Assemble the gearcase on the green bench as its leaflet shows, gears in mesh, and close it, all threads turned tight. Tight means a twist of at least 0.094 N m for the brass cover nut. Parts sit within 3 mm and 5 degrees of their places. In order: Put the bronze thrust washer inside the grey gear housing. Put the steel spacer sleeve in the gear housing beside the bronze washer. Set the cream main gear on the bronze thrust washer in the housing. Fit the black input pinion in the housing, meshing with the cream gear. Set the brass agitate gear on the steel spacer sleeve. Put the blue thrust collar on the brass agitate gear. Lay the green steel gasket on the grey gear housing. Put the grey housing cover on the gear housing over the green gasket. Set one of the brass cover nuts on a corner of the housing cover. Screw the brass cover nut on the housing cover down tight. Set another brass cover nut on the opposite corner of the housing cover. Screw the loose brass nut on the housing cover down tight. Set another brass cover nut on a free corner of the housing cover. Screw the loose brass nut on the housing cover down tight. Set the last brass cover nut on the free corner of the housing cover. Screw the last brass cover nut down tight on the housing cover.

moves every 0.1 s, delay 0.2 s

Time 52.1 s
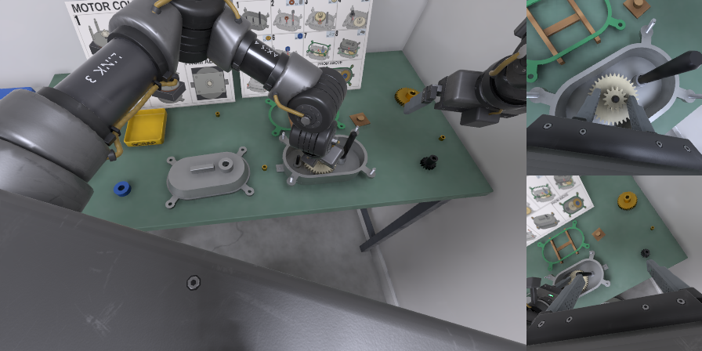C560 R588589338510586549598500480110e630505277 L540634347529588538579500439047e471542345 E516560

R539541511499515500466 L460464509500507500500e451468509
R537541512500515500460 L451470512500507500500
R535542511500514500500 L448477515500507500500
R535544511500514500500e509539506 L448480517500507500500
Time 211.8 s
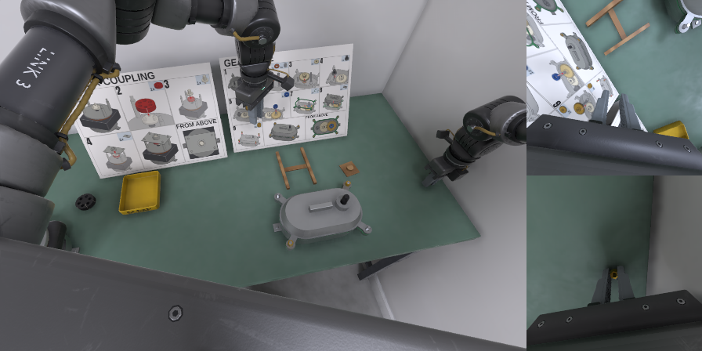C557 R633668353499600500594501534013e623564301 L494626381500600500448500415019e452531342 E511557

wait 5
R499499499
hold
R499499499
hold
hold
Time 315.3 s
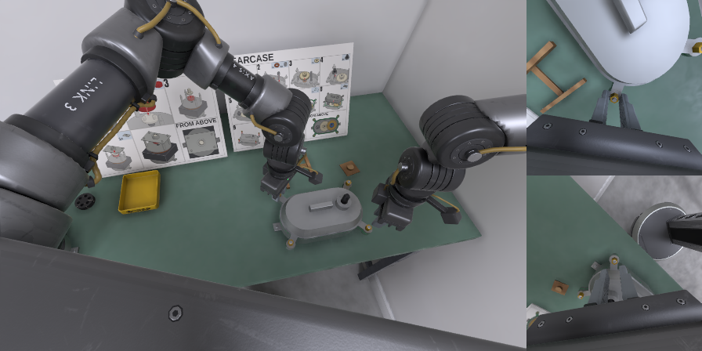C557 R569637308500600500461501408020e623542302 L511652333500600500451500413019e463545341 E511557

L500500500501444501500
L500500499501444500500
L500500499500444500500
L500500500500444500500
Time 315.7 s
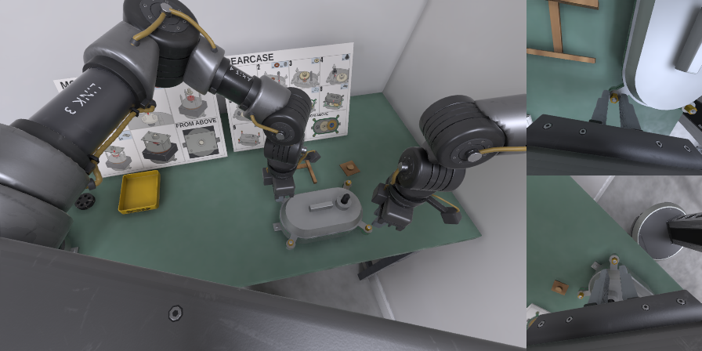C557 R569637308500600500461501408020e623542302 L511652333500600500524500403019e461549342 E511557

L500501500500444500500
L500500500500443500500e497512500
L500500500500443500500
L500500500500444500500e499505500
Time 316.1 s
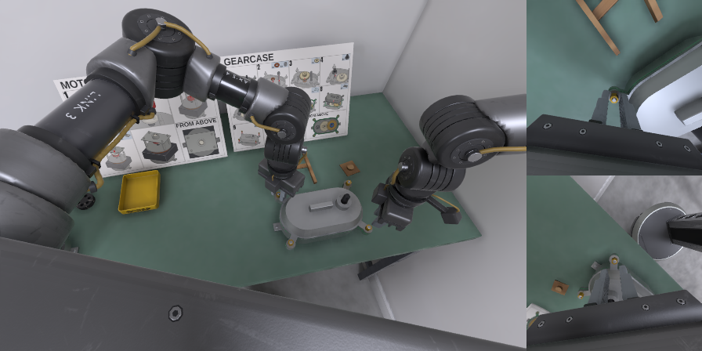C557 R569637308500600500461501408020e623542302 L511652333500600500584500446019e458555342 E511557

L500501499500444500500e502500500
L500499500500443500500
L500499500500443500500e501499500
L499500500500444500500e500500500
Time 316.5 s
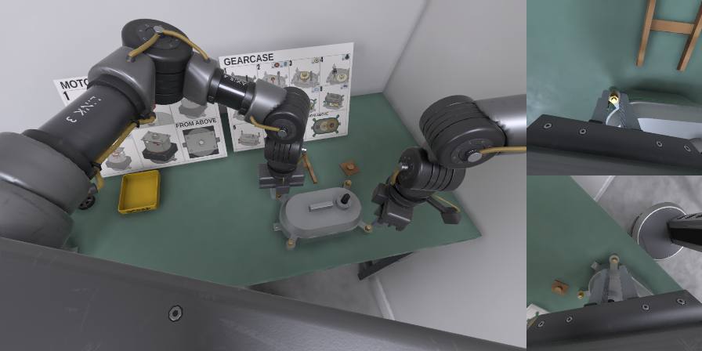C557 R569637308500600500461501408020e623541302 L511652333500600500596500528019e457557342 E511557

L500500500500445501500
L500500499500455500500e500501500
L500500500500475500500
hold
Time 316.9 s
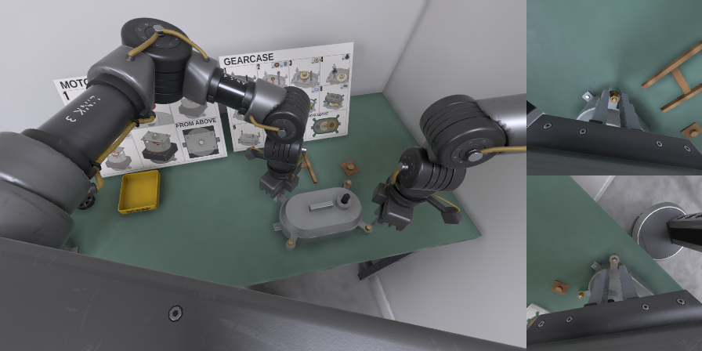C557 R569637308500600500461501408020e623542302 L511652333500600500558500581019e457558342 E511557

hold
hold
L500500500500500500481
hold
hold
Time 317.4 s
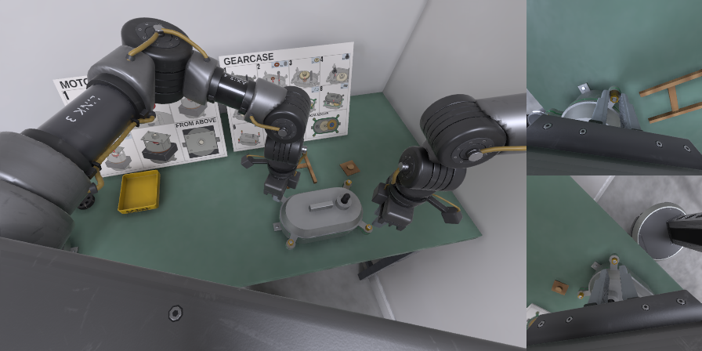C557 R569637308500600500461501408020e623541302 L511651333500600500539500592019e457557342 E511557

hold
L500500500500511500500
L500500500500531500500
L500500500500548500500
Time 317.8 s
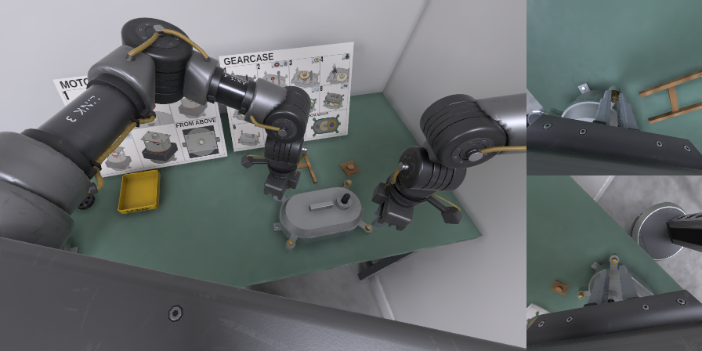C557 R569637308500600500461501408020e623541302 L511651333500600500539500592012e457557342 E511557

L500500500500555500500
L500500500500555500500e507484499
L500500500500555500500
L500500500500555500500
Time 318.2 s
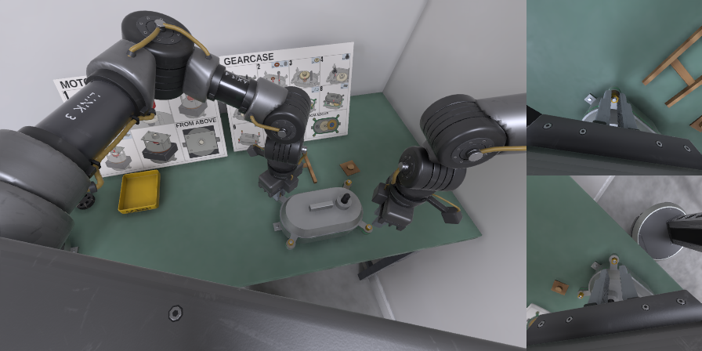C557 R569637309500600501461501408020e623541302 L511652333500600500580500560012e458554342 E511557

L500500500500555500500
L500500500500556500500
L500500500500556500500
L501500500500555500500e508485498
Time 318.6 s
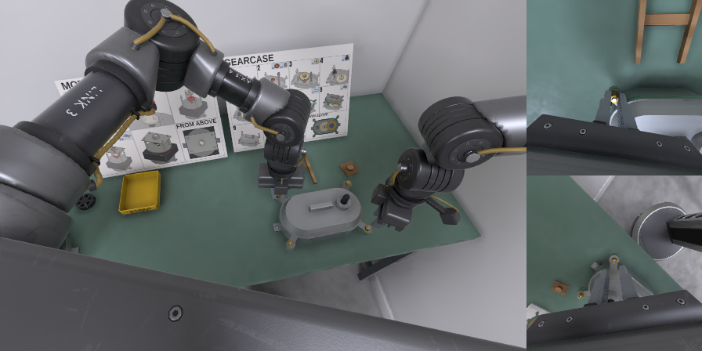C557 R569638308500600500461501408020e623542302 L511653333500600500599500490012e461550342 E511557

L501500500500555500500
L501500500500556500500
L501500500500555500500
L501499500500555499500e504493498
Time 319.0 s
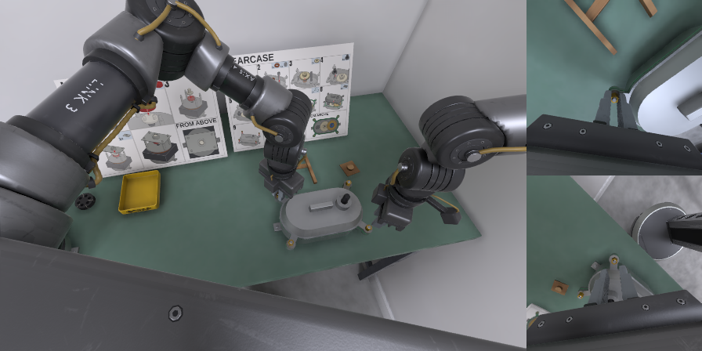C557 R569637308501600500461501408020e623542302 L511652333500600500566500424012e464544341 E511557

L501499500500556499500
L501499500500552500500e502496499
L501499499500546500500e498502501
L501499499500542500500
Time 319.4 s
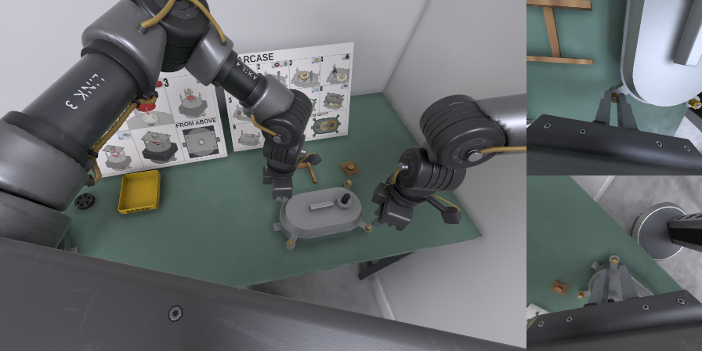C557 R569637308500600500461501408020e623541302 L510652333500600500488500401012e466540340 E511557

L501499499499540500500
L501499499499540500500e498501501
L500499500500540500500
L499499500500532499500
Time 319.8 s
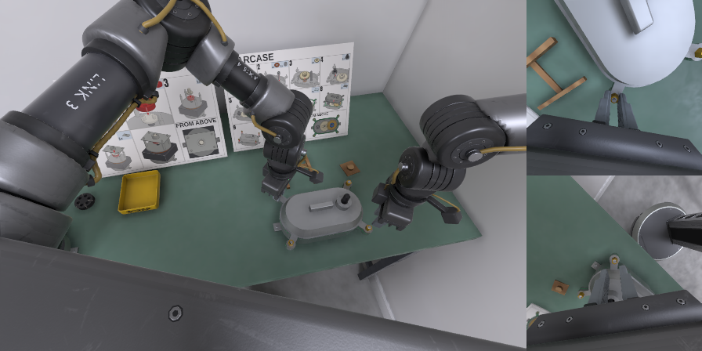C557 R569637308500600500461501408020e623542302 L511652332500600500442500419013e467540340 E511557

L499500501500518500500
hold
L500500500
hold
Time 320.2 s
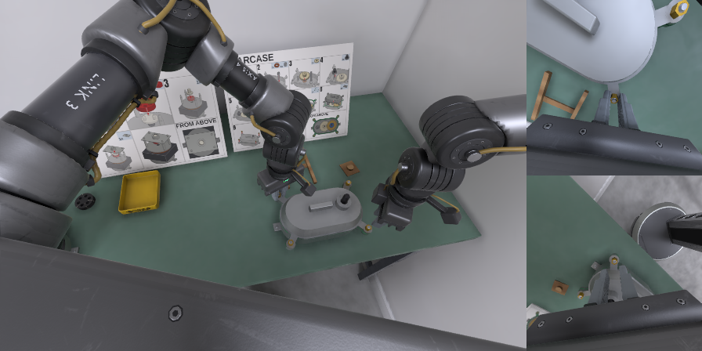C557 R569637308500600500461501408020e623542302 L511652333500600500414500450014e466540340 E511557

L500500500500500500510
L500500500500500500505
hold
hold
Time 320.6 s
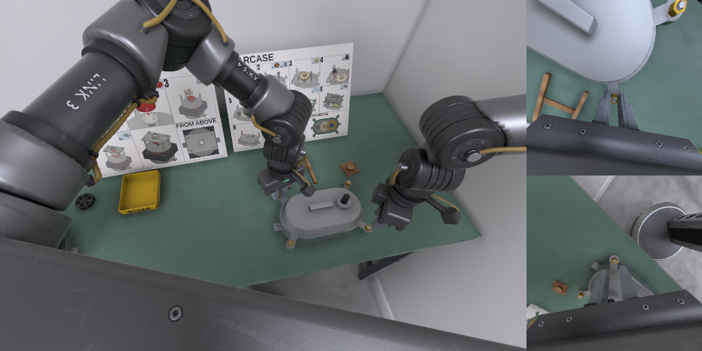C557 R569637308500600500461501408020e623542302 L511652333500600500413500450014e466540340 E511557

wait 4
L499500499
hold
hold
hold
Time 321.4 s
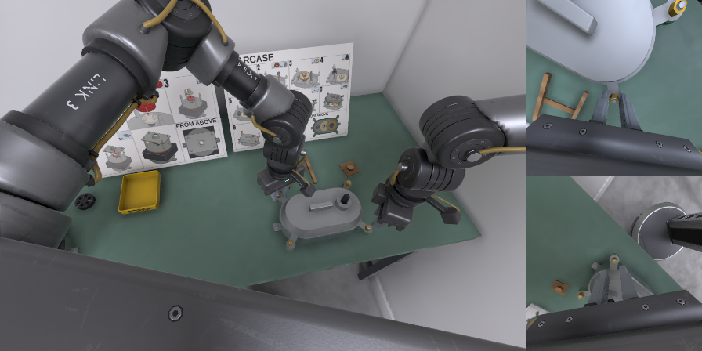C557 R569637308500600500461501408020e623542302 L510652332500600500413500450019e466540340 E511557

R500480500500500500517 L500486500
R500461500500500500540 L499472502500500500520
R499447500500500500540e500449490 L495459509
R499448498500500500540e498445487 L488456517500500500540
R499448500500500500540e498448484 L481458530500500500540
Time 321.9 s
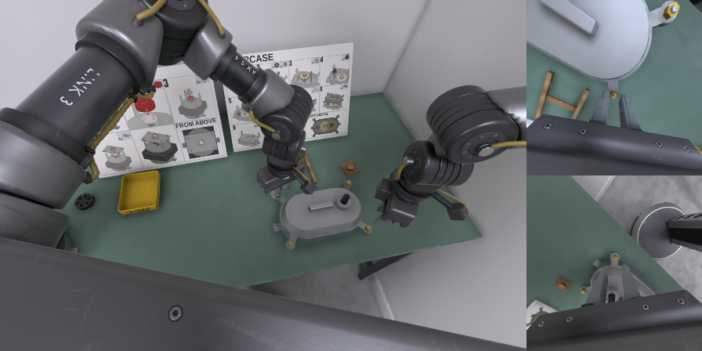C557 R569630308500600501461501408032e623536301 L510647332500600500413500450020e465536339 E511557

R499453500499500500540e501459483 L476468539500500500540
R500470501499500500535 L475487543500499500540
R501487501 L476502541500500500531
R501499500 L485508526
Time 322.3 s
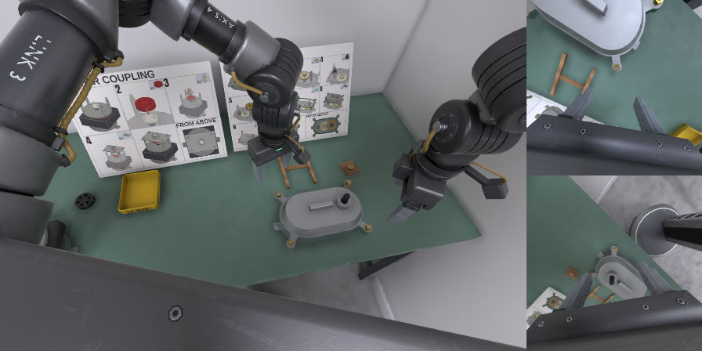C557 R569610309500600501460501408090e623517296 L504631343500600500413500450078e456523340 E511557

L493504511
hold
L500499499
hold
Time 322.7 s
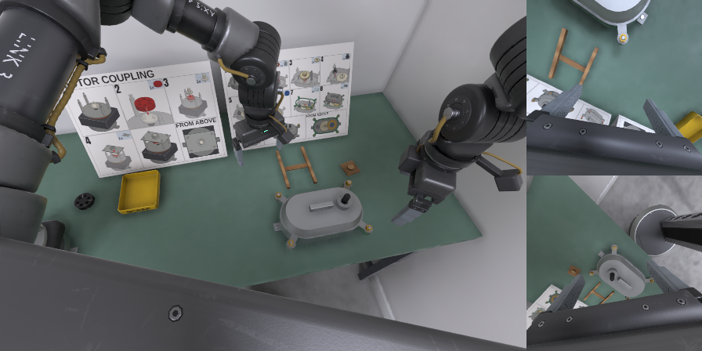C557 R569607308500600500461500408110e624514293 L497632353500600500413500451109e450524340 E511557

hold
hold
R500500501 L500501501
R500500501
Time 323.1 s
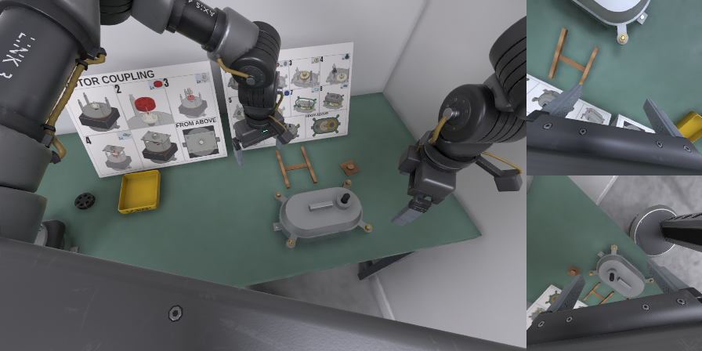C557 R569607309500600500461500408110e623514294 L497632354500600500413500450109e450524341 E511557

hold
hold
hold
hold
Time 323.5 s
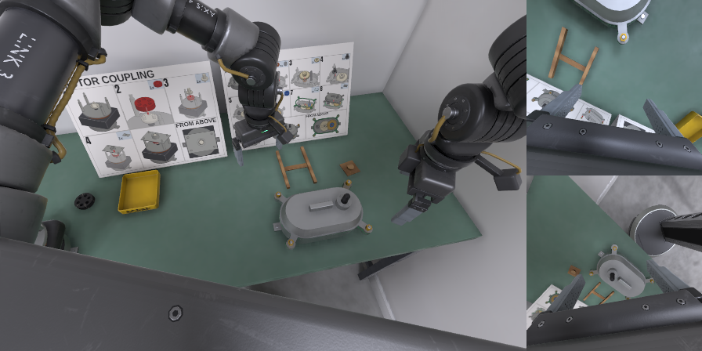C557 R569607309500600500461500408110e623514294 L497632354500600500413500450109e450524341 E511557

hold
hold
hold
hold
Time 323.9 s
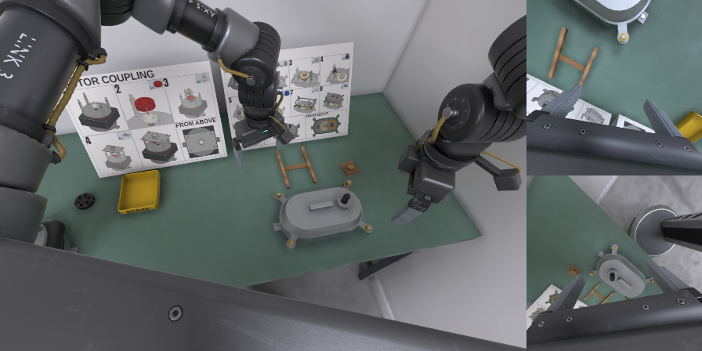C557 R569607309500600500461500408110e623514294 L497632354500600500413500450109e450524341 E511557

hold
hold
hold
hold
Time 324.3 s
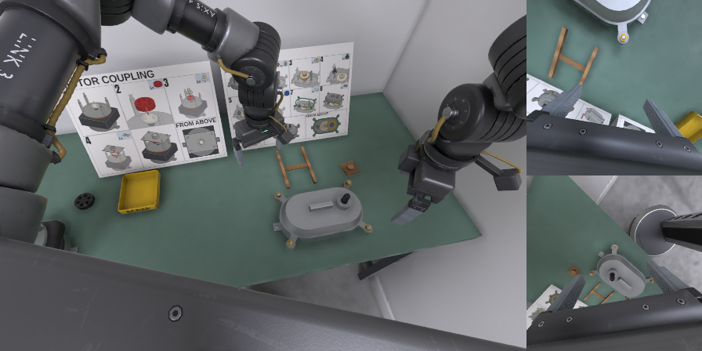C557 R569607309500600500461500408110e623514294 L497632354500600500413500450109e450524341 E511557

done
